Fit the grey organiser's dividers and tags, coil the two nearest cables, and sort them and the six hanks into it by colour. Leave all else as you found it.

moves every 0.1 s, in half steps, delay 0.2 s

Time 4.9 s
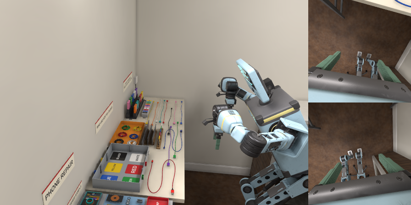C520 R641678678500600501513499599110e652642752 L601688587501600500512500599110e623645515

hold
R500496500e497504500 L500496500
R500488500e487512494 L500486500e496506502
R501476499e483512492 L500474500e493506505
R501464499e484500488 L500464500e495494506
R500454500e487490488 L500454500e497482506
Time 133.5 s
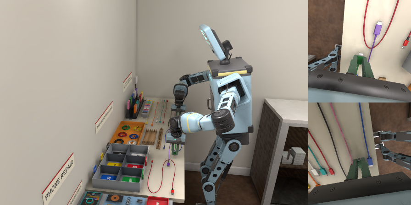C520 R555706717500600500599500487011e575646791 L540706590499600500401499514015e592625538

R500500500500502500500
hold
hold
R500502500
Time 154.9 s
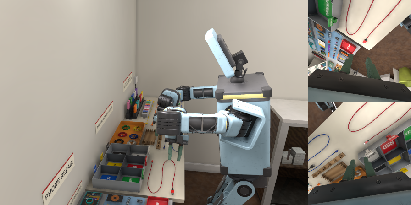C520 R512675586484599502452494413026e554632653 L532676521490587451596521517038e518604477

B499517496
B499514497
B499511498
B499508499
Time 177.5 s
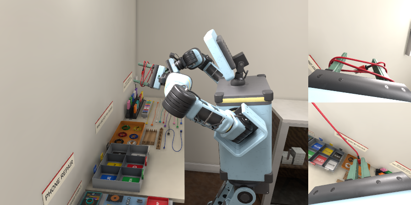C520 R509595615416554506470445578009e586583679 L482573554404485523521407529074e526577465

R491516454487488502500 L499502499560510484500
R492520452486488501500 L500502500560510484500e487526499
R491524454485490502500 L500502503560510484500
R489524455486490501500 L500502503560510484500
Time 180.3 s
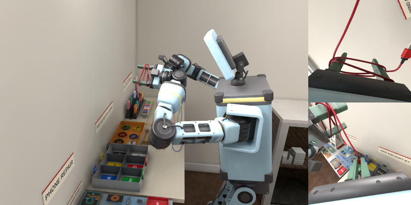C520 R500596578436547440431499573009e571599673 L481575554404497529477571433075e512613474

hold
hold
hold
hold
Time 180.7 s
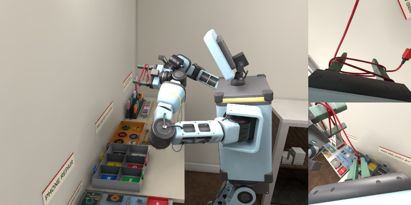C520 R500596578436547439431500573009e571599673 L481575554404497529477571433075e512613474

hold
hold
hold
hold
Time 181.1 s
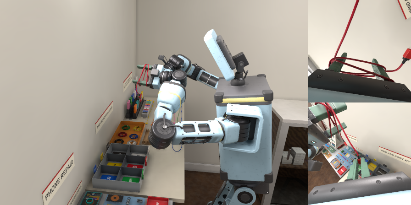C520 R500596578436547439431500573009e571599673 L481575554404497529477571433075e512613474

hold
hold
hold
R500500500500500500521
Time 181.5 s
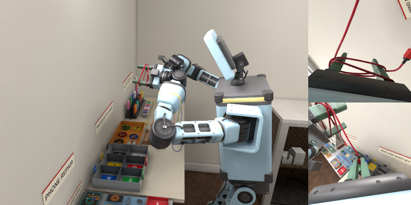C520 R500596578436547439431500573009e571599673 L481575554404497529477571433075e512613474

hold
hold
hold
R501500501
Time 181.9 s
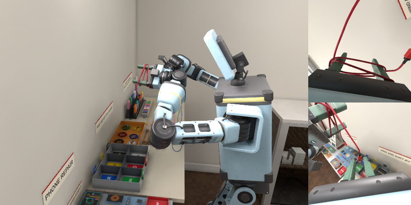C520 R500596578436547439431500573030e571599673 L481575554404497529477571433075e512613474

R514498526
R534496561e549504547
R548496584497502497500e571510561 L501502501
R553498591493506493500 L502506504501502499500
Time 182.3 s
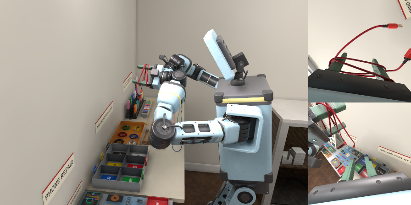C520 R503596584436547439431500573030e576600678 L480575554404497529477571433075e512614474

R547508580481512483500 L497520503505508494500
R539522565469518469500 L493538502507514490500
R534524549461522462500 L493542502505518488500
R530524541460524461500 L493544502506518487500
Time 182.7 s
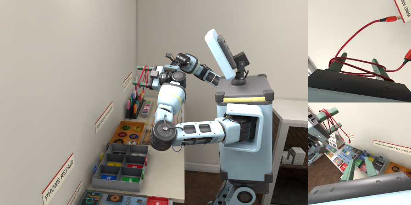C520 R514597601436547438439519577030e592605689 L480579555406500534476574437075e514617471

R527526538460524458500 L494544503506518487500
R526526537460524458500e551512521 L495544506505518488500e514524467
R526526537460524458500 L493544505504518487500
R527528535461524460500 L494546503505518486500
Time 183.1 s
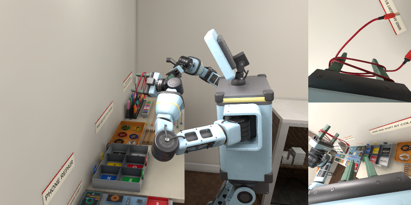C520 R520603609439546436465557574030e603609695 L479588556412506547475578443075e516624464

R527526535462524458500 L494542503505516486500
R527528535461524457500 L493544505504516487500
R527526535461524457500 L493544505502516486500
R526526537462524458500 L494544503502516486500
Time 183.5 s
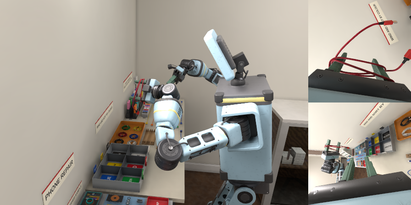C520 R526609617441546433500583556030e615612698 L478598557420513558477583449075e520629458

R526526537464524457500 L494544503502516486500e520510472
R526526534464524457500 L494548503502516486500e518510474
R523526531464524457500 L496550502502514486500e519512476
R520528529464524454500 L497556500502512486500e516516479
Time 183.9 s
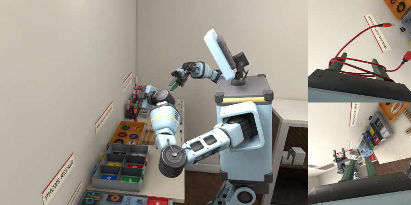C520 R532614625443545431536589528030e626614699 L477607557429520567480586453075e524632453

R520522526465524455500 L497552497502510486500e517514481
R517524523465524455500 L497560497503508484500e518518484
R514520518467526456500 L498560496503504484500e518518484
R509524514465526455500 L500570494505502483500e519522485
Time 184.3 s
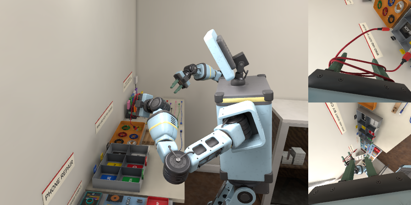C520 R536619630445545429566575496030e634614699 L476619557437526573486589456075e527636449

R506522508465526455500 L501572490506500481500e520526483
R503518506467528456500 L502574489506496481500e523528483
R501518501467528456500 L504580487506494481500e525530485
R501516501467526456500 L504578487508494483500e526528486
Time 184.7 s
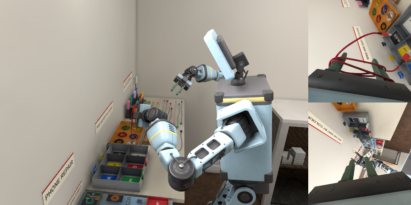C520 R538624632446544429583544465030e637615699 L476635555441532574499591459075e532641445

R500518500471522460500 L501586487506494481500e525530490
R500510500480518471500 L498582490506494484500e522530493
R500506500489510485500 L495580493505494486500e518530498
R500502500496504496500 L494576495502494489500e514528502
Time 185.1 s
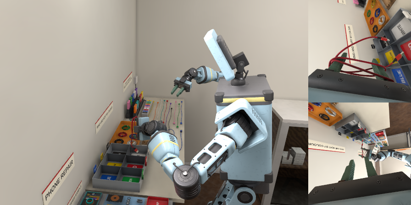C520 R538627632446545428583511445030e638615699 L477652553442536573512593464075e537648443

L494568495501496490500
R500500500500500500500 L493566496502496489500
L494548497
L499520499500498497500
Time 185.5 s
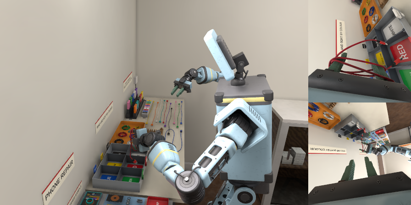C520 R538627632446544429582508443030e638615699 L475668552442540572521592466075e540653443

hold
L500500500
hold
hold
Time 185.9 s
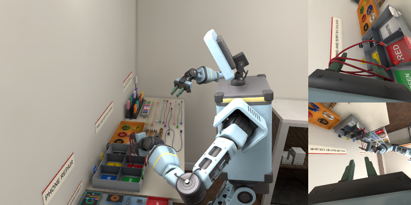C520 R538627632446544429582508443030e638615699 L475670551442540571523591467075e541655444

hold
hold
hold
hold
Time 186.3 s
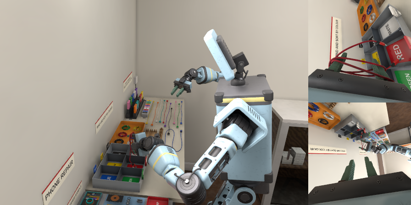C520 R538627632446544428582508443030e638615699 L475670551442540571523591467075e541655444

hold
L502514515498500496500
L504530528494500492500
L504546525491500489500
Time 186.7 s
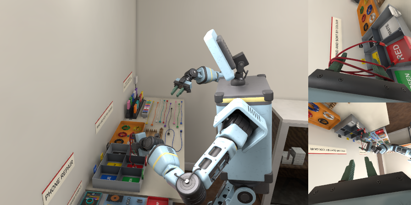C520 R538627632446544429582508443030e638615699 L475671552443541571524591466075e540655445

L502554513488500486500e488506519
L503558506485498484500e487500518
L506554505482498484500
L507556504473500476500
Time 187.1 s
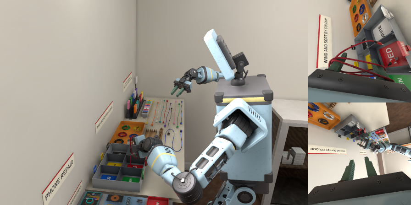C520 R538627632446544429582508443030e638615699 L476682556447553566533585459075e537658450

L506552503463500469500
L506548503456500465500
L509548502453500463500
L508550500453500460500
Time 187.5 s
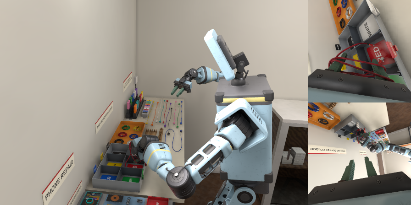C520 R538627632446544429582508443030e638615699 L477694557460577550548564440075e530656459

L510550495454500461500
L511548491460500467500
L511546491465500474500
L508542494473500479500
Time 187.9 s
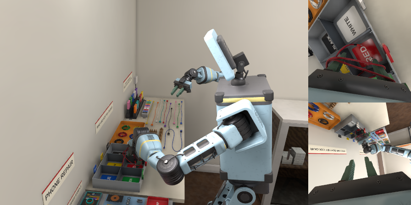C520 R538627632446544429582508443030e638615699 L479705556484597521560526425078e522654476

L504534496481500485500
L501520499490500493500
L500508500
hold
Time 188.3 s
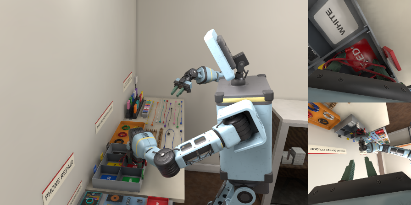C520 R538627632446544429582508443030e638615699 L480712555496600506562507422079e520654485

hold
hold
hold
hold
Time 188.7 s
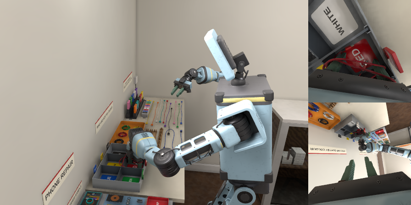C520 R538627632446544429582508443030e638615699 L480712555495600506562507422079e520654485

hold
hold
L499500501500480497490
L497500503500456494490
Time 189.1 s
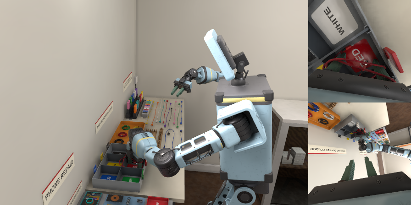C520 R538627632446544429582508443030e638615699 L480712555495600506562507422079e520654485

L500500503500438494490
L501500501501428496490e502506507
L500500500503422497490
L499500499503422497490
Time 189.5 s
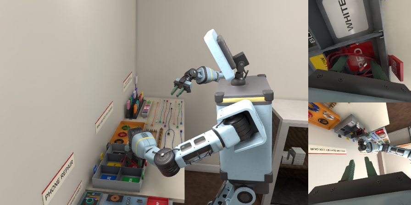C520 R538627632446544428582508443030e638615699 L480712556497600504589504454059e521655487

L500500500503422497500
L500500500503426497490
L500500500501454499490
L500500500500484500490
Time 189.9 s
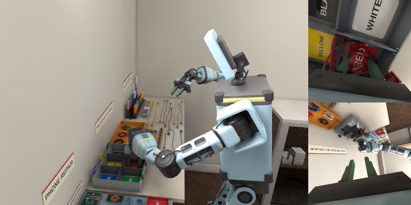C520 R538627632446544428582508443030e638615699 L480712555497600505599503510039e522658488

hold
hold
L501500501500500500497
hold
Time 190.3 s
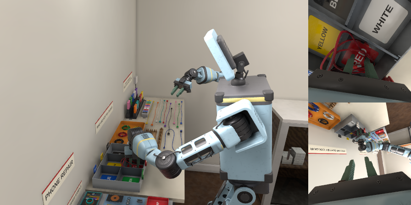C520 R538627632446544428582508443030e638615699 L480712555497600504599502517029e522658488

hold
L500496500
L500476500500504500500
L499454499500510500500
L500440500500520500503
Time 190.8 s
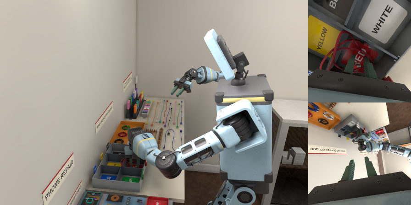C520 R538627632446544428582508443030e638615699 L480711556497600504599502517026e522658488

L501440499497532500503
L503446500497552503500
L504458501497568503500
L506462500499576501500
